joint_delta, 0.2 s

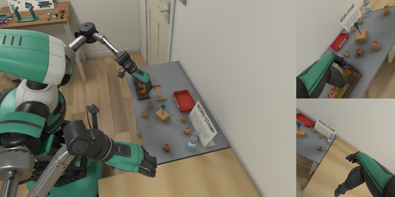R joints 105 83 -43 115 -92 95 -151, 490 -359 226, 0 0 -100, 100 0 0, 96, tips 15 -12 123, 21 106 124, 4 106 125, -13 107 122, -28 104 102. L joints 130 60 -105 121 73 -62 51, 556 151 43, -3 0 -100, -96 27 3, 23, tips 17 -29 125, 24 -66 125, 6 -67 125, -9 -40 60, -22 -40 54. Torso joints 90. Camera 521 -605 765, 6 69 -72, 99 -10 -1

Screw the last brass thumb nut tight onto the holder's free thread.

R502499501499500502500500 L518418488504430336828501t500500500i500500500m500500500r500500500l501500499
